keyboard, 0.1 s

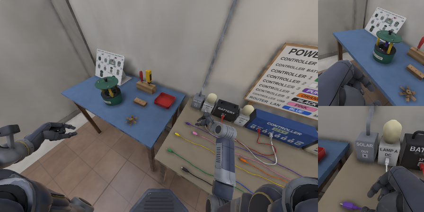R 265 596 424, -46 82 33, 58 0 82, 9, tips 15 30 124, 15 64 125, 7 43 74, -10 40 66, -21 39 60. L -382 412 247, 56 70 45, 62 0 -78, 9, tips 15 -30 124, 15 -64 126, 7 -44 74, -10 -40 66, -21 -39 59. Base. Head 0 46. Camera 673, 0 72 70, 100 0 0

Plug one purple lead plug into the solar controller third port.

R> a1 f4 q1
